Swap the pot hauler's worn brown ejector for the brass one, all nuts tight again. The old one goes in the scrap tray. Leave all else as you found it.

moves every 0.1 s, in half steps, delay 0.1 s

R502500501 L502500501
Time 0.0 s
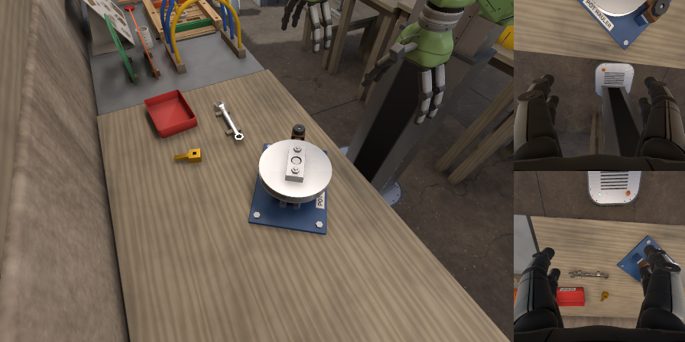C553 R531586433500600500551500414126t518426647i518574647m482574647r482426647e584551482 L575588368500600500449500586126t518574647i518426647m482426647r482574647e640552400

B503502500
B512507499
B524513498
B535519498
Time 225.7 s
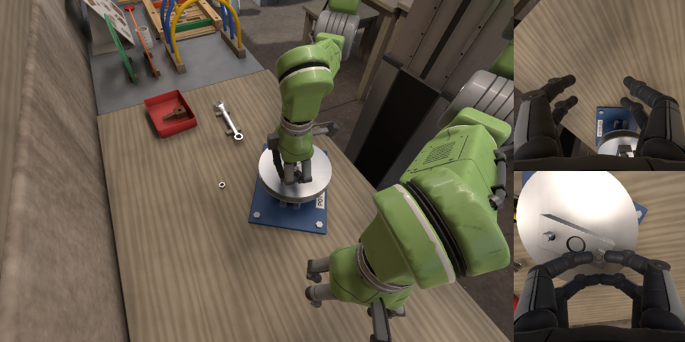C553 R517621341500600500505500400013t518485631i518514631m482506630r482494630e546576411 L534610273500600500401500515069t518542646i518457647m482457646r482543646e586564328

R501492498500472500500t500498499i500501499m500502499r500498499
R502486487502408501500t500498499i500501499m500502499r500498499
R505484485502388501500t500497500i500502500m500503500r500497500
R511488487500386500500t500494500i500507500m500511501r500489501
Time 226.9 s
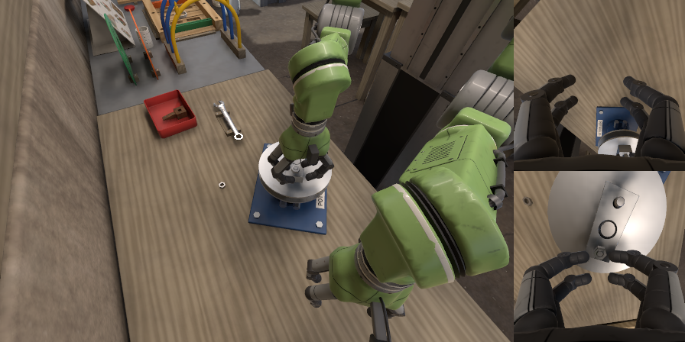C553 R523618337500600500592500540025t518480631i518520631m482520631r482480631e547571409 L534610273500600500401500515069t518542646i518457647m482457646r482543646e585564328

R512508515500388500500
R509512518497386501500t500505500i500495500m500495500r500505500
R506512519498384499500
R505510516500410500500t500505500i500495500m500495500r500505500
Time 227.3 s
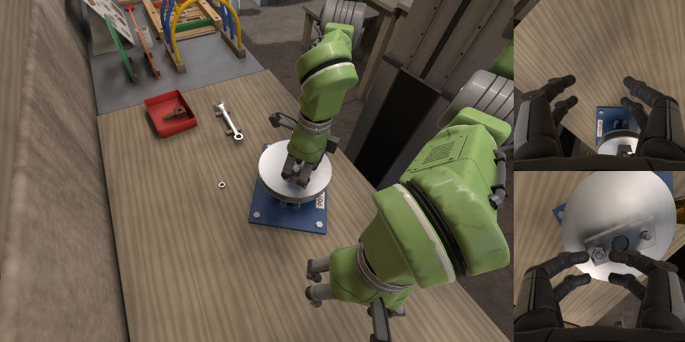C553 R525620340500600500521500598018t518483631i518517631m482517631r482483631e549570413 L534610273500600500401500515069t518542646i518457647m482457646r482543646e585564328

R502504510500454500500t500498500i500495500m500495500r500505500e503486508 Le498502499
Ri500495500m500495500r500505500
Ri500500499m500495500r500505500
Rm500495500r500505500
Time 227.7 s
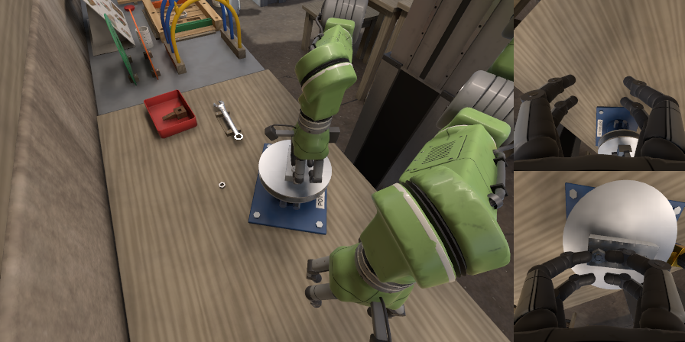C553 R525621341500600500501500600017t518482631i518514631m482512631r482488631e549568414 L534610273500600500401500515069t518542646i518457647m482457646r482543646e585565328

Rm500495500r500505500
Rm500495500r500505500
Rt500503499i500499499m500499499r500501499
Rt500505498i500495498m500497497r500503497
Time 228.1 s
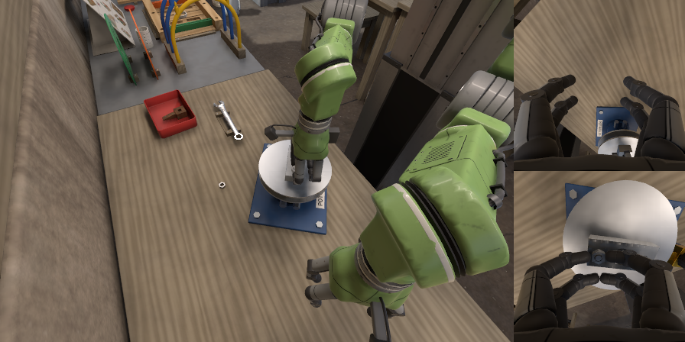C553 R525621341500600500501500600017t518482631i518515630m482507631r482493631e549568414 L534610273500600500401500515069t518542646i518457647m482457646r482543646e585565328

Rt500507497i500492496m500494495r500506495
Rt500506497i500491495m500493495r500507495
R501498498500524500500i500492496
R500498491500568500500t500506497i500491496m500493497r500507497
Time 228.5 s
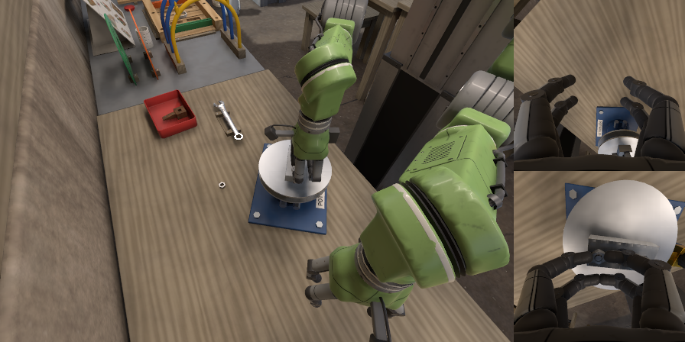C553 R525621341500600500503500600013t518485630i518513630m482506629r482494629e549568414 L534610273500600500401500515069t518542646i518457647m482457646r482543646e585565328

R496498487500602500500
R493498487500612500500
R490498488500612500500
R487498491500614500500
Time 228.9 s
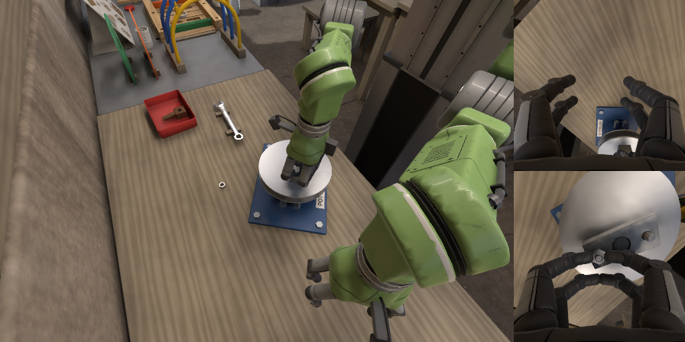C553 R524621338500600500576500565012t518486630i518514630m482506629r482494629e548570410 L534610273500600500401500515069t518542646i518457647m482457646r482543646e585565328

R485498495499614502500
R483498498499614502500
R482498500500614500500
R482500504500612500500
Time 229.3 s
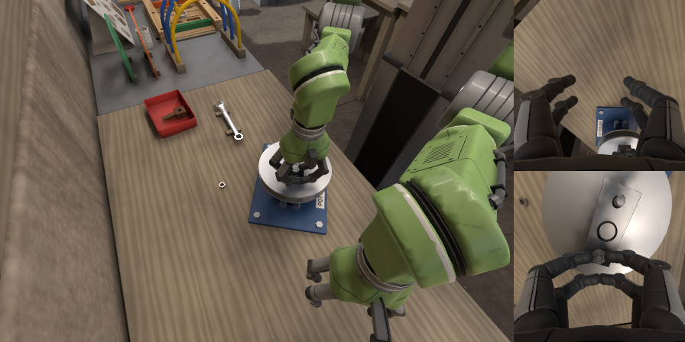C553 R521621337500600500600500498012t518486630i518514630m482506629r482494629e546572408 L534610273500600500401500515069t518542646i518457647m482457646r482543646e585565328

R482500509500612500500
R485498512498614499500
R487498516498614499500
R489500517500614500500
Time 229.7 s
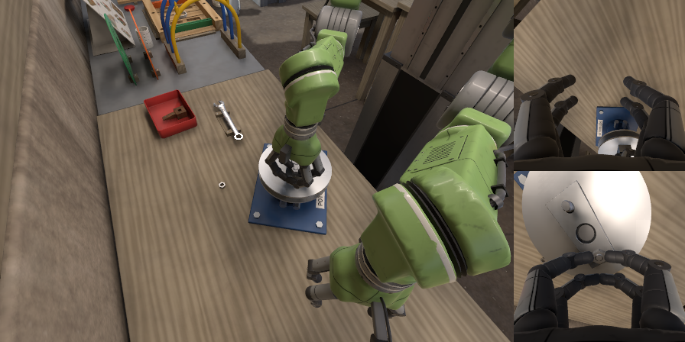C553 R518621338500600499557499418012t518486630i518514630m482506629r482494629e546574409 L534610273500600500401500515069t518542646i518457647m482457646r482543646e585565328

R493500519500612500500t500503499i500495498m500496498r500504498
R496498521500612500500t500501500i500500501m500499500r500501500
R500496513500562500500t500499500i500501500m500501500r500499500
R500492500500472500500t500498500i500501500m500502500r500498500
